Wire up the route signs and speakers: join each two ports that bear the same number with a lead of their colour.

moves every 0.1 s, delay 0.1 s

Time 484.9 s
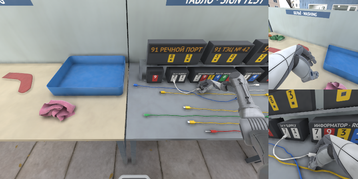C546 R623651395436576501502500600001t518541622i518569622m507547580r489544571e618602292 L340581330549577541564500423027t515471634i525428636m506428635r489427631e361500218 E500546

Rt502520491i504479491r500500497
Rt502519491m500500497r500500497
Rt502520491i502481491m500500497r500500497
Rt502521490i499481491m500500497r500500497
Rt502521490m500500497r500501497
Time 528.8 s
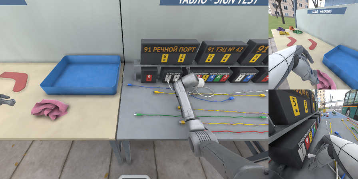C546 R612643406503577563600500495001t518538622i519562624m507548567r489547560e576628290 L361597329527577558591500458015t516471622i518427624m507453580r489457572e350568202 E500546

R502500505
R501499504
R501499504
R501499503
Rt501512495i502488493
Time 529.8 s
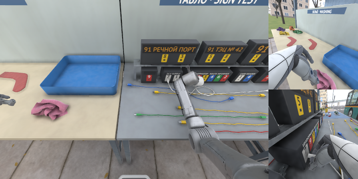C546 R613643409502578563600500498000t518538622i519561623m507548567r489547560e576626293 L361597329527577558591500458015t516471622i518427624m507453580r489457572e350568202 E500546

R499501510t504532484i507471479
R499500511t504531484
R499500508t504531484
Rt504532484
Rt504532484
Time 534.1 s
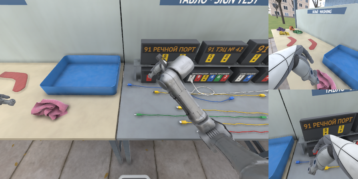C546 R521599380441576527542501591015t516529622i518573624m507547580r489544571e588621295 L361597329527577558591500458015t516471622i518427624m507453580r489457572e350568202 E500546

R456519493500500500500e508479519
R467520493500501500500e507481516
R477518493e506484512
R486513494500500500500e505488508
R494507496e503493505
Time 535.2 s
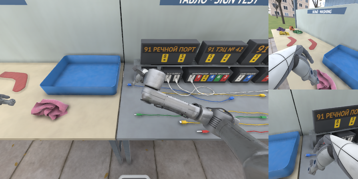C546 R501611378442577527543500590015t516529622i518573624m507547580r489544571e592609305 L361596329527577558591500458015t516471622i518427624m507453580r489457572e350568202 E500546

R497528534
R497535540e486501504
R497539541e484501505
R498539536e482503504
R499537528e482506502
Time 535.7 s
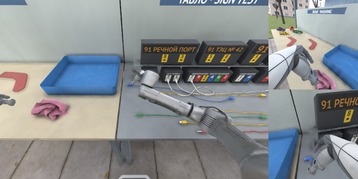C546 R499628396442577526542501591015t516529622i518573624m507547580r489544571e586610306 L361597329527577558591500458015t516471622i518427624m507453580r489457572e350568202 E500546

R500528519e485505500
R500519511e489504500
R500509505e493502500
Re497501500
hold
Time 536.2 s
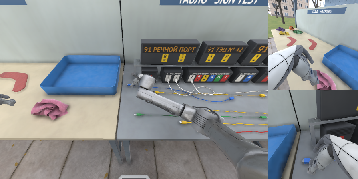C546 R498641406442577527543501590015t516529622i518573624m507547580r489544571e580612307 L361597329527577558591500458015t516471622i518427624m507453580r489457572e351568202 E500546

hold
R496506502
R490513504501501500500
R488517505
R490518504
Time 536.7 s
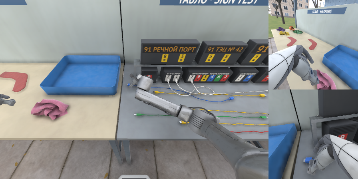C546 R495645407442577528543500590015t516529622i518573624m507547580r489544571e577613307 L361597329527577558591500458015t516471622i518427624m507453580r489457572e350568202 E500546

R494516502
R496513500
R499507499
hold
Rt500499501
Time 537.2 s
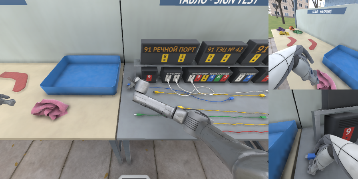C546 R492651409442576528543499590014t516530621i518573624m507547580r489544571e571615306 L361596329527577558591500458015t516471622i518427624m507453580r489457572e351568202 E500546

Rt500500501i500498500
Rt500503501i500495500
hold
Rt500504501i500495500
Rt500504501i500495500
Ri501495500
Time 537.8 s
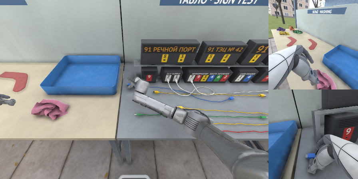C546 R492651409442576528543500590008t517532622i518567624m507547580r489544571e571615307 L361597329527577558591500458015t516471622i518427624m507453580r489457572e351568202 E500546

Rt501504500i501495500
Rt500504499i501496498
Rt501513496i502487494m500500497r500500498
Rt502521492i504480488r500500497
Rt502523491i504479487m500500496r500500497
Rt502523491i504480488m500500497r500500497
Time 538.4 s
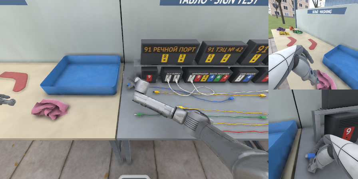C546 R492651409442576528543500590004t517535621i519562623m507548578r489544569e571615306 L361597329527577558591500458015t516471622i518427624m507453580r489457572e351568202 E500546

Rt502523492m500500497r500500497
Rt502523492m500500497r500500497
Rt502523491m500500497r500500497
R501501499t502523491m500500497r500501497
R501494494t502523491m500500497r500501497e505498501
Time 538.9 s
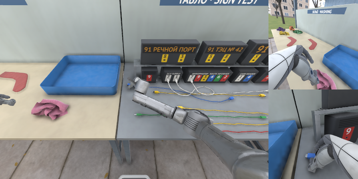C546 R492651409442576528543500590003t517535622i520562623m507548573r489544565e571615306 L361597329527577558591500457015t516471622i518427624m507453580r489457572e351568202 E500546

R501485488t502522491m500500497r500501497
R502472482t502520492i503482490m500500497r500501498
R504466478t501517494i502485492m500501498r500501498
R512471480500502500500t502519493i503483491m500501498r500502499
R523481486499505500500t502521492i504481489e518499496
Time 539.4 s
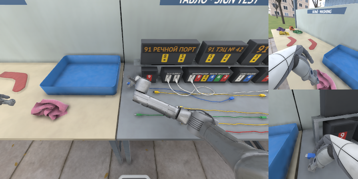C546 R493642402442576529544499590003t517535622i519563623m507548568r489546561e577615305 L361596329527577558590500457015t516471622i518427624m507453580r489457572e351568202 E500546

R537490491499509500500t502522491i504480488e522501492
R550495495499512500500t502522491e526503488
R558498496499513500500t502522491e527504485
R560498496499514500500t502522491e527502484
R561499496498515500500t502522491e526501484
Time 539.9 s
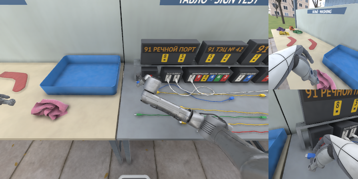C546 R513636397448577537558500581004t517535622i519563623m507549567r489547560e589616299 L361596329527577558590500457015t516471622i518427624m507453580r489457572e350568202 E500546

R561499496498515500500t502522491e524501485
R561499497499515500500t502522491e524500485
R560499497499514500500t502522491e523499486
R561499497498514499500t503522491e521498486
R561498496498515499500t503522491e520497487
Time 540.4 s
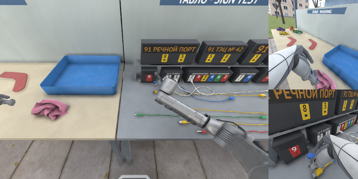C546 R545636396459578548578503563004t517535622i519562623m507549567r489547560e603616291 L361596329527577558590500457015t516471622i518427624m507453580r489457572e350568202 E500546

R560498496499515500500t503522491e519495487
R560499497499515500500t503522491e518495488
R560498497499515499500t502520492i503482490e516495490
R560499497499515499500t502517494i503485492e515495490
R559498497499514500500t502515495i502487493e514494491
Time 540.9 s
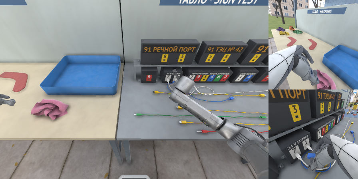C546 R577636395473579555591504540004t517535622i520563623m507549567r489547560e613614283 L361596329527577558591500457015t516471622i518427624m507453580r489457572e350568202 E500546

R560498497499514500500t502514495i500488494e514493493
R560499496498515500500t501510497i498491496e512492495
R560499497499515499500e511492497
R559498497499515499500t502513496i501489495e510491498
R559499497499515500500t502515494i503486493e508491500
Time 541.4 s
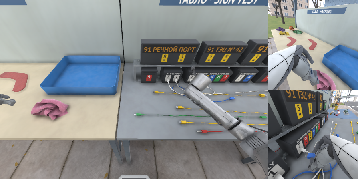C546 R610635394488580558599504515004t517535622i519563623m507549567r489547560e621610279 L361596329527577558591500457015t516471622i518427624m507453580r489457572e350568202 E500546

R559497497499515500500t502517493i503484491e507490502
R558498497499514499500t503519492i504482490e506491504
R553499499499513499500t503521491i504480488e504491507
R548500501499512499500t503522491e501491510
R534504506499509499500t503522491
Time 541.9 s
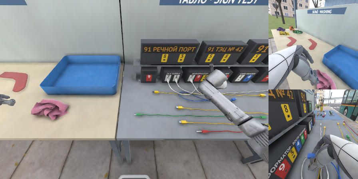C546 R641635393502582558599505489004t517535622i519563623m507549567r489547560e625605279 L361596329527577558591500458015t516471622i518427624m507453580r489457572e350568202 E500546

R520508511499505500500t503522491
R509512518500502500500t503522491i503479488
R503514521500501499500t503522491
R500514520t503522491
R499510517t503522491
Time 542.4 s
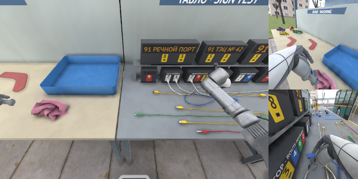C546 R652640400508583556598504480004t517536622i520563623m507549567r489547560e620603288 L361596329527577558591500458015t516471622i518427624m507453580r489457572e350568202 E500546

R498506510
hold
Rt503520492i503481489
Rt503514495i502486493
Rt502510497i501491496r500500499
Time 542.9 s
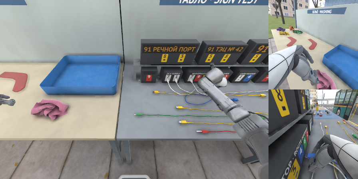C546 R652643404508583556598504480004t517536622i520563623m507549567r489547560e616603293 L361596329527577558591500458015t516471622i518427624m507453580r489457572e350568202 E500546

hold
hold
R499500499r500500501
hold
hold
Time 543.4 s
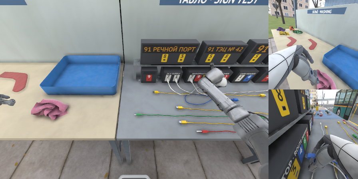C546 R651643404508582556598504480004t517535622i519563623m507549567r489547559e616603293 L361596329527577558591500458015t516471622i518427624m507453580r489457572e350568202 E500546

hold
R500498503501499500500
R500497506
R500497506
R500498505
R501499505
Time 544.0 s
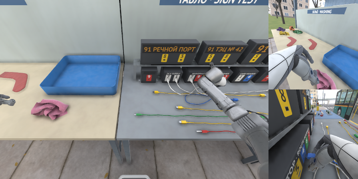C546 R651643407508582557598504481004t517535622i519563623m507549567r489547560e615602294 L361596329527577558591500458015t516471622i518427624m507453580r489457572e350568202 E500546

R501499504
Rt503511496i502489495
Rt502513495i502487493
Rt503516494i503485492
Rt503518494i503483491
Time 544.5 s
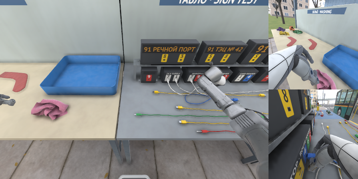C546 R651643408508582557598504481004t517535622i519563623m507549567r489547560e614602296 L361596329527577558591500458015t516471622i518427624m507453580r489457572e350568202 E500546

R500499502501500499500t504523490i505478487m500500501
R499500505t505531485i505472480r500499500
R498500509t505532484i506471480
R498500512501500500500t505532484
R499499513t504532485
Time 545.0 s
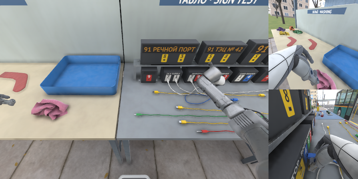C546 R651643409509582557598503481003t517536621i519563623m507549568r489546560e613601298 L361596329527577558591500458015t516471622i518427624m507453580r489457572e350568203 E500546

Rt504532485
R499498508t504532485
Rt504532485
Rt504532485
Rt504532485
Rt504532485
Rt502525490i505476486 L502500501
